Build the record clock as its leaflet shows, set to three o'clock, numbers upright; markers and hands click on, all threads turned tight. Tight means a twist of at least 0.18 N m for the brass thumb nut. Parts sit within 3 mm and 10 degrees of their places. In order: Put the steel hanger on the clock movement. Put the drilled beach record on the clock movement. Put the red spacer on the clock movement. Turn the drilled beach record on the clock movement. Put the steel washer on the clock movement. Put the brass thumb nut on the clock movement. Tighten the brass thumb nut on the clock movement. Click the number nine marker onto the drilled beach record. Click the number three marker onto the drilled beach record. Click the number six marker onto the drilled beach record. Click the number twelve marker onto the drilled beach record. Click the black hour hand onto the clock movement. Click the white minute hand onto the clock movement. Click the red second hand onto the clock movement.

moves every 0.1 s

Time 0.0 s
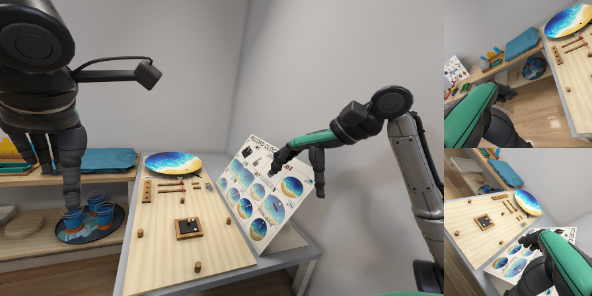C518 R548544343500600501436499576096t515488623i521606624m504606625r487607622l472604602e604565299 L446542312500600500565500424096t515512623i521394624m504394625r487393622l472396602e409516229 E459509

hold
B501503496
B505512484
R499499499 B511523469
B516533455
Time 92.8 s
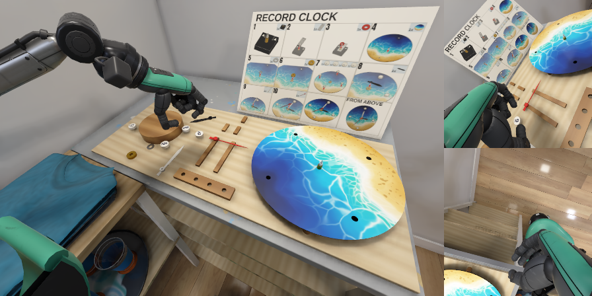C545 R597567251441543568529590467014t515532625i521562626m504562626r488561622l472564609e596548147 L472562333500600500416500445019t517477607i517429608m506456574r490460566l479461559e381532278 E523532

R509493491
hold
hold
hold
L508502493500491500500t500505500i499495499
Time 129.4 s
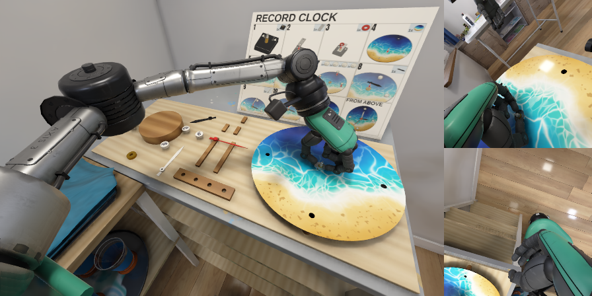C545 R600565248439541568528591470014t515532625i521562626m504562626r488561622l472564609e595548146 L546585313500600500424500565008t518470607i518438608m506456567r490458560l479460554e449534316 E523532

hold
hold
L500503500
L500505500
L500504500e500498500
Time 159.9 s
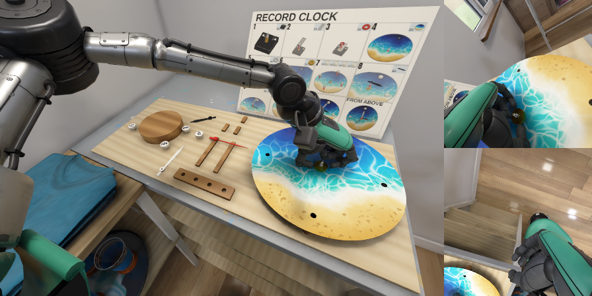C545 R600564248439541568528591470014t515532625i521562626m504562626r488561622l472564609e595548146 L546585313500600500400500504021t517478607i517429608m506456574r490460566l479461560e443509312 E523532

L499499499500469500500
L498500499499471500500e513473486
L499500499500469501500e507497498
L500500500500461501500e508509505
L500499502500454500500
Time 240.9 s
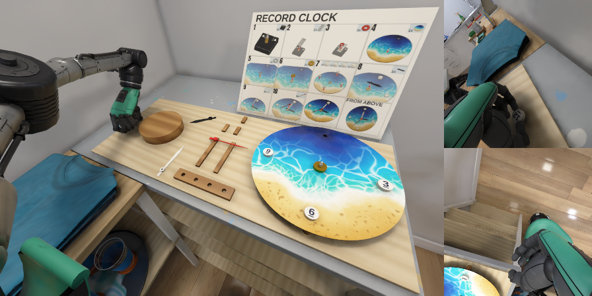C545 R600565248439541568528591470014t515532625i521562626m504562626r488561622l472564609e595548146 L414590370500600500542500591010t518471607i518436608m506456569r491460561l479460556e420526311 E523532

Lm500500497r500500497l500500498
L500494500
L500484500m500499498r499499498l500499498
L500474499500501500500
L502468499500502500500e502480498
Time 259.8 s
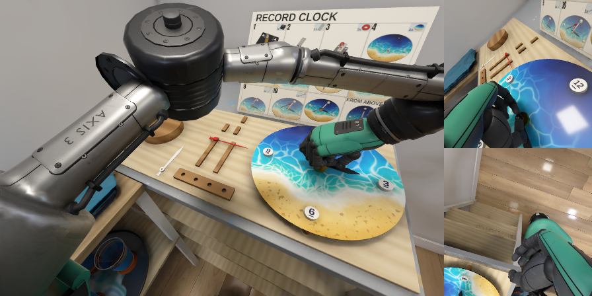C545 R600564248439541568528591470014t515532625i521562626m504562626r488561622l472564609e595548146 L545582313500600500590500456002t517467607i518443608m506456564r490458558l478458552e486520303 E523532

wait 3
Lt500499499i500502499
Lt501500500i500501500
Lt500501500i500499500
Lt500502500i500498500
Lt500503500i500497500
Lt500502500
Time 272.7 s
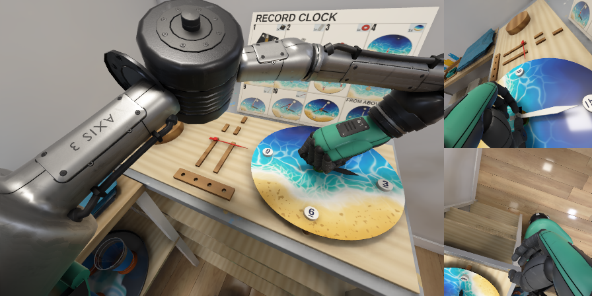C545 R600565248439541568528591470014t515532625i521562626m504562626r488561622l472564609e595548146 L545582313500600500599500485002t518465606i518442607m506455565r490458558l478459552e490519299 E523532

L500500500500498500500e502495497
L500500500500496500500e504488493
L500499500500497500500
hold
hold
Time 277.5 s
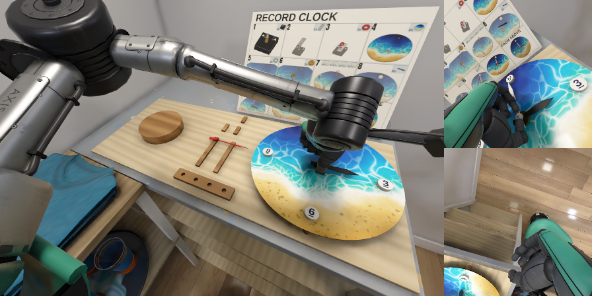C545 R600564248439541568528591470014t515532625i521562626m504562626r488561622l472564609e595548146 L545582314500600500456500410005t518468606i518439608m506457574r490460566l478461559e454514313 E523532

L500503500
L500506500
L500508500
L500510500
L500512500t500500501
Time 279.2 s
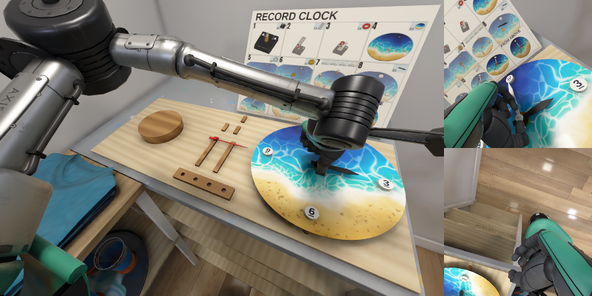C545 R600564248439541568527591470014t515532625i521562626m504562626r488561622l472564609e595548146 L545581313500600500456500410011t518471607i517434608m507457574r490460566l479461559e453513313 E523532

L488479506t500501499i500499500e484489498
L477481512i500501500
L466487519t500499500
L457496524
L453499526e447507494
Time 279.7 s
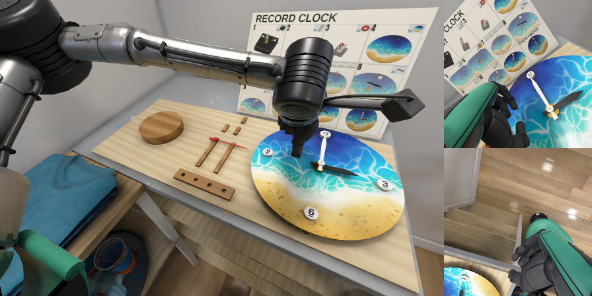C545 R600565248439541568527591470014t515532625i521562626m504562626r488561622l472564609e595548146 L531573322500600500456500410012t518472607i517434608m507457574r490460566l479461559e436512312 E523532

L453500526500501500500e448508490
L454500526e452510487
L454500526e455511484
L453500526e457513481
L453500526e459512478
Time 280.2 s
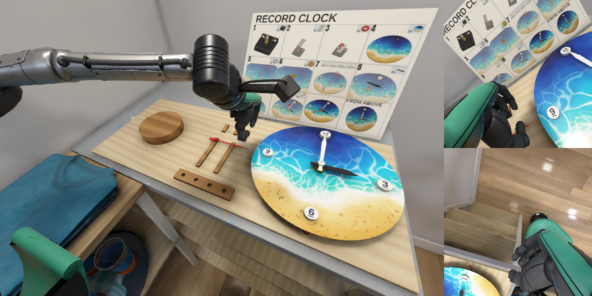C545 R600565248439541568528591470014t515532625i521562626m504562626r488561622l472564609e595548146 L506573336501600500455500411011t518472607i517434608m507457574r490460566l479461559e409518305 E523532

L455503525
L459506523
L468512517500500501500
L479515511
L487517508
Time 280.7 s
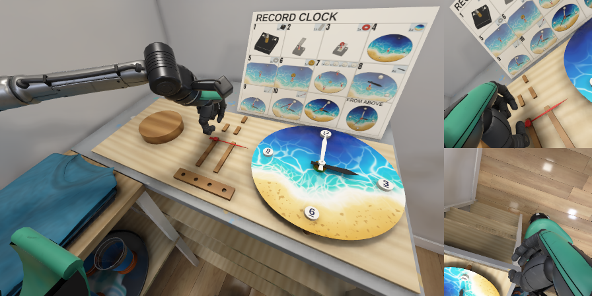C545 R600564248439541568528591470014t515532625i521562626m504562626r488561622l472564609e595548146 L486578346500600500455500411011t518472607i517434608m507457574r490460566l479461559e395525295 E523532

L492516505
L496510502
hold
hold
hold
hold
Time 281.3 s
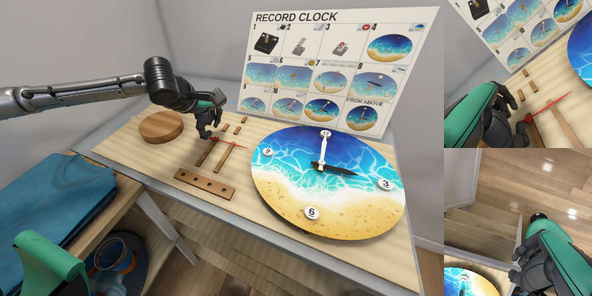C545 R600564248439541568528591470014t515532625i521562626m504562626r488561622l472564609e595548146 L484582347500600500455500411011t518472607i517434608m507457574r490460566l479461559e394526294 E523532

L502506500t500499500i500501500
L503513500t500498499i501503499r500500499
L503515500t500499500i500501500r500501500
L502513500r500501500
L501511500r500500501
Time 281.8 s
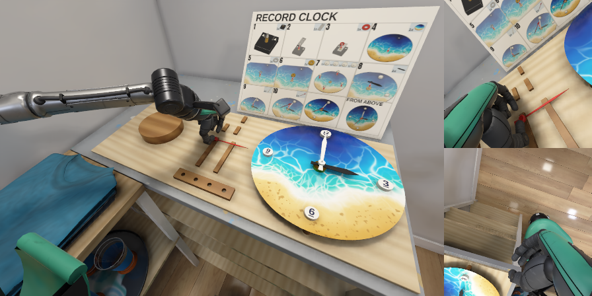C545 R600564248439541568528591470014t515532625i521562626m504562626r488561622l472564609e595548146 L485588347500600500455500411009t518471607i518436608m507457574r490460566l479461559e395528296 E523532

L500509499r500499500
L500505499
hold
hold
Lt500497500i500503500
Lt500495500i501505500
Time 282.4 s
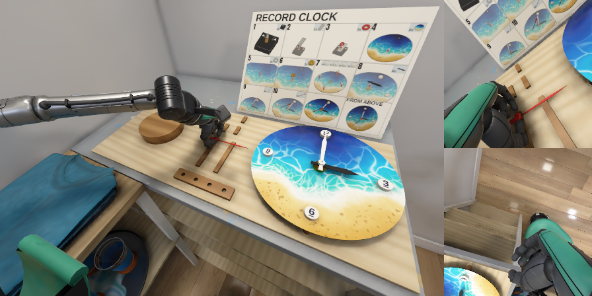C545 R600564248439541568528591470014t515532625i521562626m504562626r488561622l472564609e595548146 L486590347500600500455500411009t518471607i518436608m507457574r490460566l479461560e395528296 E523532

Li501505500
Li501505500
Li500500499
Lt500498500
hold
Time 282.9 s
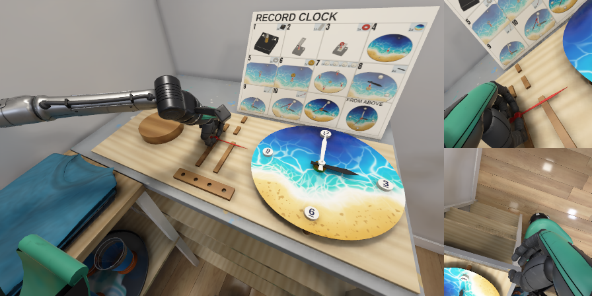C545 R600564248439541568528591470014t515532625i521562626m504562626r488561622l472564609e595548146 L486590347500600500455500411002t518465607i518439608m507457574r490460566l479461560e395528296 E523532

hold
Lt500500499i500502500r500500499
Lt500499498i500504499m500500497r500500497l500500497
hold
Li500502499m500500497r500500497
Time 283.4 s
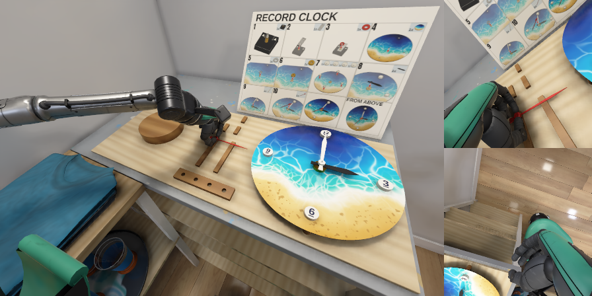C545 R600564248439541568528591470014t515532625i521562626m504562626r488561622l472564609e595548146 L486590347500600500455500411001t517465606i518440607m507457571r490460564l479461557e395528296 E523532

Lm500500497r500500497l501499498
Lm500500497l501499498
Lm500500497r500499498l500499498
L500498500i500502499
L500489500m500499499r499499498l500500499
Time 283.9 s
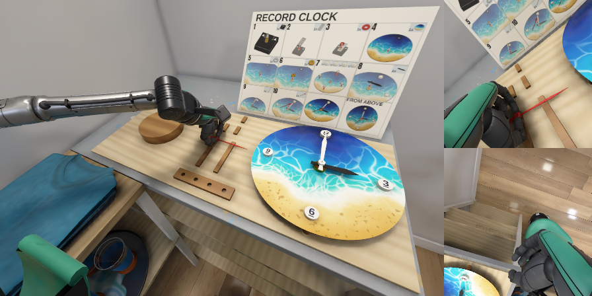C545 R600564248439541568528591470014t515532625i521562626m504562626r488561622l472564609e595548146 L486590347500600500455500411001t517465605i518440607m507457567r490459560l479460555e395528296 E523532

L500478500t500498500m500499499e499492498
L501469500500501500500e499490498
L505466497500505500500l500500499e500490499
L519473489500519500500i501503499
L534481481500533500500m500500499
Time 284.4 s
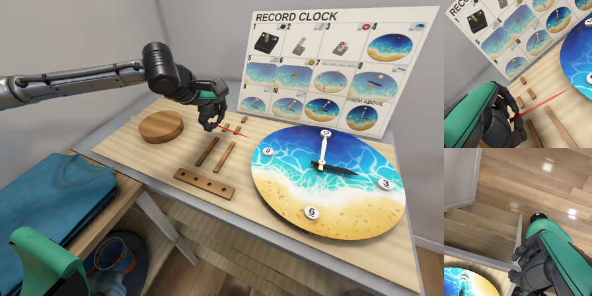C545 R600564248439541568528591470014t515532625i521562626m504562626r488561622l472564609e595548146 L488577346500600500449500414002t517465606i518440607m507456566r490459559l478459553e395524295 E523532

L542491476500542500500t501497499r500499499
L547497473500547500500
L549499473500548500500m500500499l501499499e532495523
L549500473500548499500r500500499e540498525
L549500472499548499500e547504526
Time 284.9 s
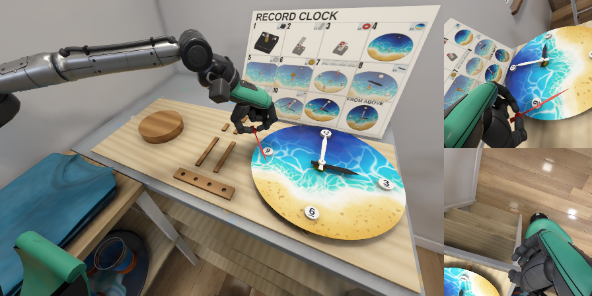C545 R600564248439541568528591470014t515532625i521562626m504562626r488561622l472564609e595548146 L514573331499600501401499488002t518465606i519441607m507456565r490458558l479459552e410521306 E523532

L549500471499548499500e554507525
L549501471499548499500e562511522
L547501473500546499500e568512517
L541504476500540499500e562511509
L532509480500532499500e553510503
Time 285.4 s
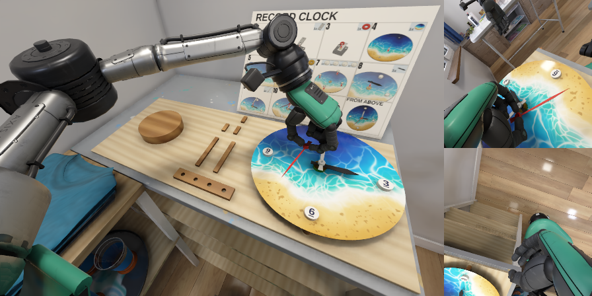C545 R600564248439541568528591470014t515532625i521562626m504562626r488561622l472564609e595548146 L539574317499600500427500568002t518465606i519441607m507456565r490458558l479459552e443526316 E523532

L522512486500523499500
L514513491500514500500
L506509496500506500500
Lt500498499i500502499
Lm500500502r500500501l500501501
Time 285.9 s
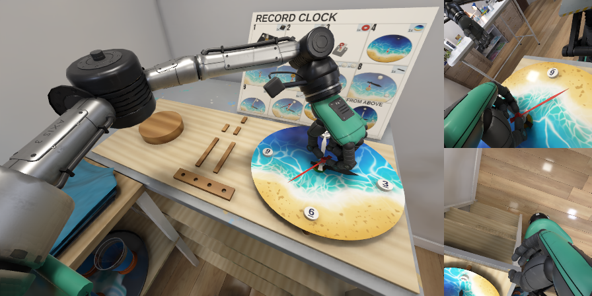C545 R600565248439541568528591470014t515532625i521562626m504562626r488561622l472564609e595548146 L546579312500600500445500584002t518465606i519441607m507456565r490458558l479459552e456530316 E523532

L500499500r500501502l500501502
Lm500500502
L500500502500497500500
L499500503500495500500
hold
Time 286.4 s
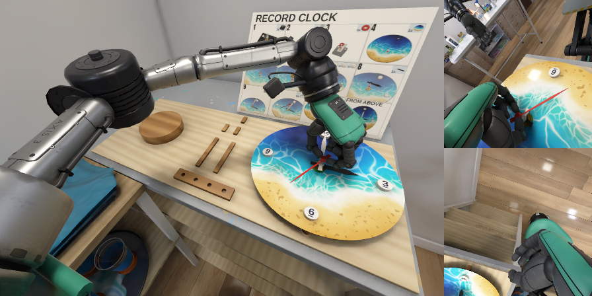C545 R600565248439541568528591470014t515532625i521562626m504562626r488561622l472564609e595548146 L546579313500600500442500581002t518465606i519441607m507456567r490459560l478460554e455530316 E523532

hold
hold
L499501499500499500500
L499502499
L499503499
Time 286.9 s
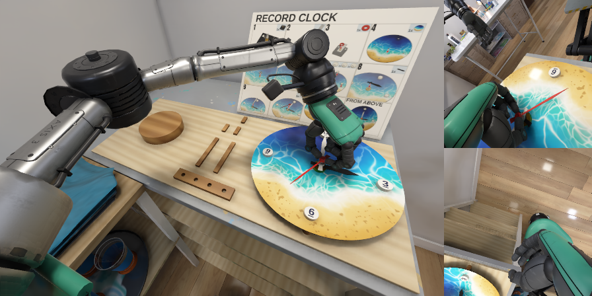C545 R600565248439541568528591470014t515532625i521562626m504562626r488561622l472564609e595548146 L546580313500600500441500580002t518465606i519441607m507456567r490459560l478460554e454530316 E523532

hold
L500502500
L500502500
L500502500
hold
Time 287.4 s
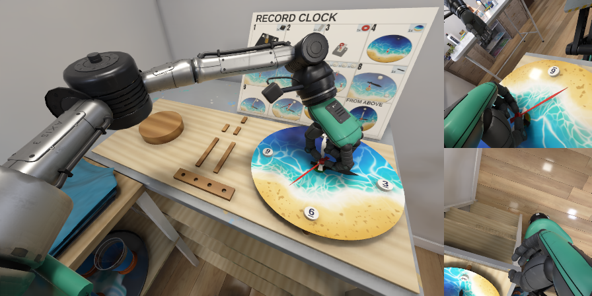C545 R600565248439541568528591470014t515532625i521562626m504562626r488561622l472564609e595548146 L546581313500600500441500580002t518465606i518441608m507456567r490459560l478460554e454531316 E523532

hold
hold
L500501500
hold
L500501500
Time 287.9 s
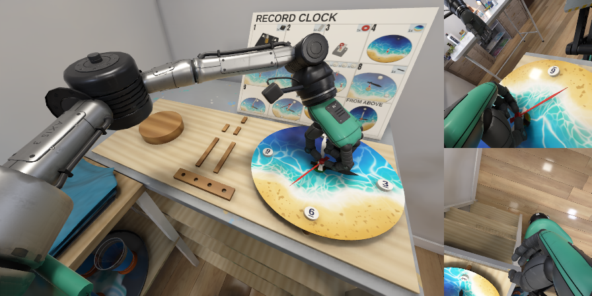C545 R600565248439541568528591470014t515532625i521562626m504562626r488561622l472564609e595548146 L546581313500600500441500580002t518465606i518440607m507456567r490459560l478460554e454531316 E523532

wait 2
Lt500499500i500501499
Lt500499500i500501500
Lt500501500i500499500
Lt500502500i500498500
Lt500503500i500497500
Lt500504502i500497500
Lt500504501i500497500m500500502r500500501l500500501
Lt500503500i499498500m500501504r500500502l500500502
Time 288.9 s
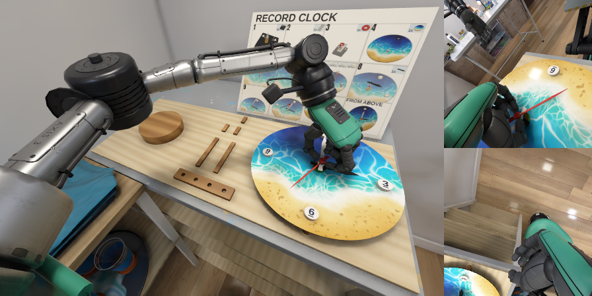C545 R600565248439541568528591470014t515532625i521562626m504562626r488561622l472564609e595548146 L546581313500600500441500580007t518468607i518437608m507456567r490459560l478460554e454531316 E523532

Lm500501505r500499503
Lt500501500m500500504r500499503l500500502
Lm500500503r500500502
Lr500500502l500500502
L500498500
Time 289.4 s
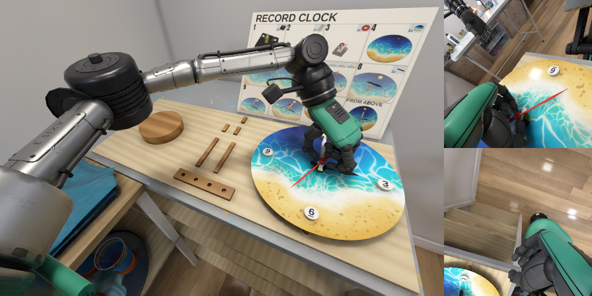C545 R600565248439541568528591470014t515532625i521562626m504562626r488561622l472564609e595548146 L546581313500600500441500580010t518471607i518435608m507457574r490458564l478460558e454531316 E523532

L500495500r500501501l501500501
L500493500r500501501
L500492499l501501501
L500494499r500501501
L499497500
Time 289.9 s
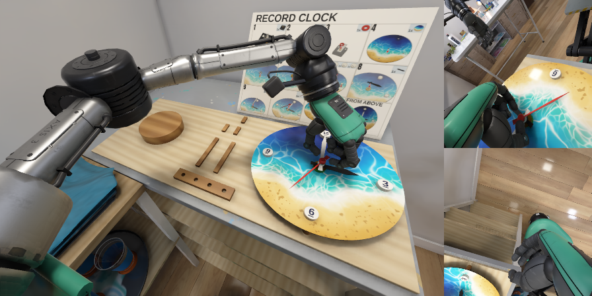C545 R600565248439541568528591470014t515532625i521562626m504562626r488561622l472564609e595548146 L546578313500600500441500580010t518471607i518435608m507457574r490460566l479461559e454530316 E523532

hold
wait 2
Lt500495500i501505500
hold
Li501505500
Lt500498500i500505500
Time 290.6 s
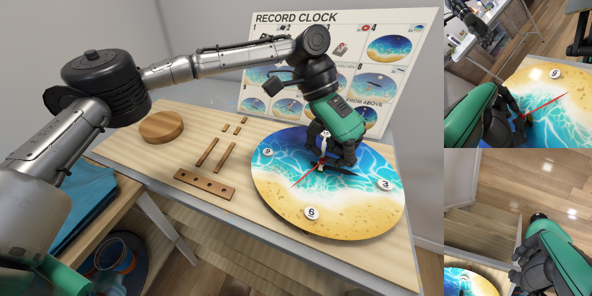C545 R600565248439541568528591470014t515532625i521562626m504562626r488561622l472564609e595548146 L545578313500600500441500580003t518466607i519440608m507457574r490460566l479461559e454530316 E523532

Li500505500
Lt500498500i501505500
Lt500497500i501505500
Li501504500
Lt500497500i500503500
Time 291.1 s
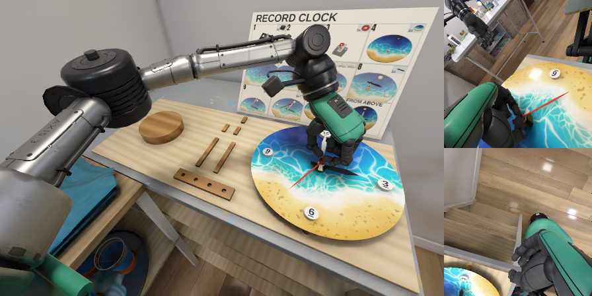C545 R600565248439541568528591470014t515532625i521562626m504562626r488561622l472564609e595548146 L545578313500600500441500580000t518463607i520448608m507457574r490460566l479461559e454530316 E523532

Lt500496500
Lt500496500
Lt500500499
Lt500498498i500503498m500500499r500500499l500500499
Lm500500497r500500497l500500498
L501501499t501494497i501505497l500500498
L502504499t500497499i500502499m500500497r500500497l501500497
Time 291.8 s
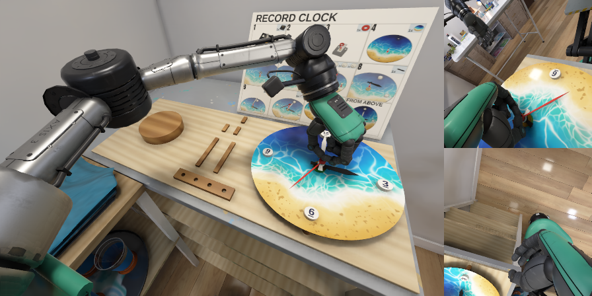C545 R600565248439541568528591470014t515532625i521562626m504562626r488561622l472564609e595548146 L546578313500600500441500580000t518460606i519449607m507456571r490460563l479461557e454530316 E523532

L502506499m500500497r500500497
L501506499r500499498l500499498
L500506499t501495497i501505497
L500508500t502488493i502511493r500499499
L500510500t503482488i504516488m500499498r500499498l500499499
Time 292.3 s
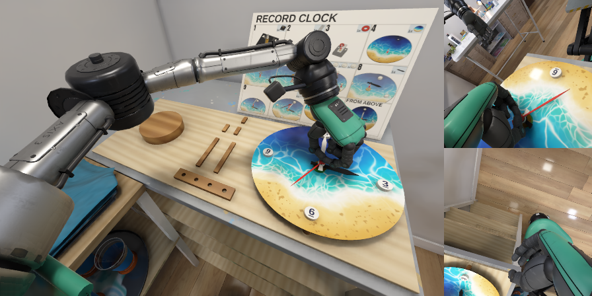C545 R600565248439541568528591470014t515532625i521562626m504562626r488561622l472564609e595548147 L547580313501600500440500580000t517460605i520450606m507456568r490459561l478460555e455531316 E523532

L500512500m500500497r500499497l500499498
L500512500t503482489
Lm500500497r500499498l500499498
Lr499499498
hold
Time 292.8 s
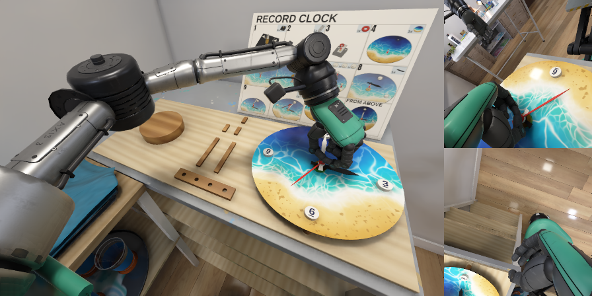C545 R600565248439541568528591470014t515532625i521562626m504562626r488561622l472564609e595548147 L547580313501600500440500580000t518460605i520450606m507456564r490457557l478458552e455532316 E523532

Lm500499499l500500499
L500509500t502485492i502512492l500501500
L500506500t500499501i499497500m499501504r500500503l500500501e500498500
L500503500t498517504i497482503m499502508r500501504l501501504
L500499499t497523504i496472504m500501507r501502508l501501505
L500492500t497527504i497476503
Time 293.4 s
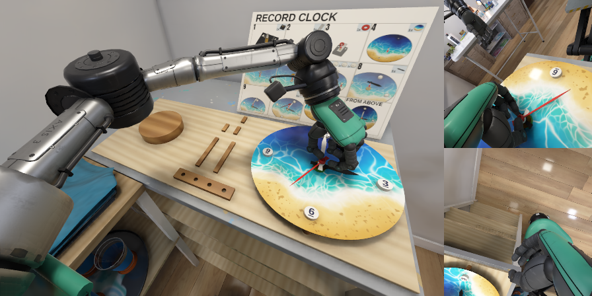C545 R600565248439541568528591470014t515532625i521562626m504562626r488561622l472564609e595548146 L546580312500600500441500580011t516471607i517433609m506457570r490459561l478459555e455530316 E523532

L499484501t499517501m500499504r500501505
L497476500500499500500t500506500l500500502
L493472501500496500500t501500500
L482474504500490500500m500500501e474485500
L466480507500482500500l500501501e454486499
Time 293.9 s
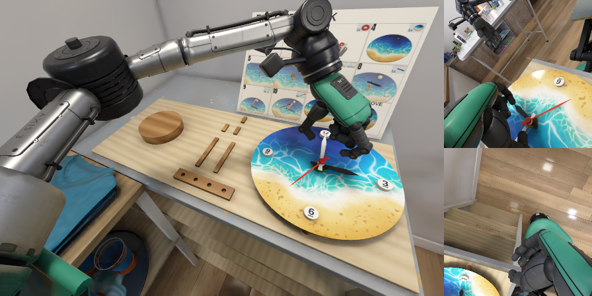C545 R600564248439541568527591470014t515532625i521562626m504562626r488561622l472564609e595548146 L542568313500600500435500576033t516486608i516421609m506456574r490460566l478460558e449525316 E523532

L455484510500476500500e441489495
L452486510499473500500e438491489
L452487510499473500500l501501501e439493483
L453487510500474500500e444496479
L453488510500474501500e447497475
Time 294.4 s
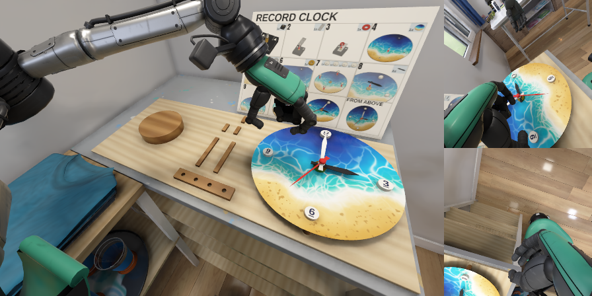C545 R600564248439541568528591470014t515532625i521562626m504562626r488561622l472564609e595548146 L520561318501600500409500541032t516486608i516421609m506456574r490460566l478461559e416520309 E523532

L453488510499474501500
L453487511499474500500
L452487511500473501500
L453487510500474501500
L456488509500475501500
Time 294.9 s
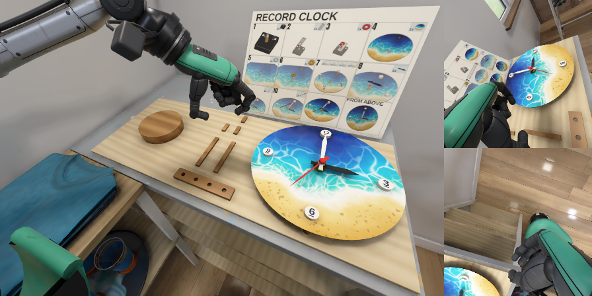C545 R600564248439541568528591470014t515532625i521562626m504562626r488561622l472564609e595548146 L491553324501600500401501486032t516486608i516421609m506456575r490460566l479461560e392524292 E523532

L462490508500479501500
L471492506500484501500
L482495504500490501500
hold
L499499501
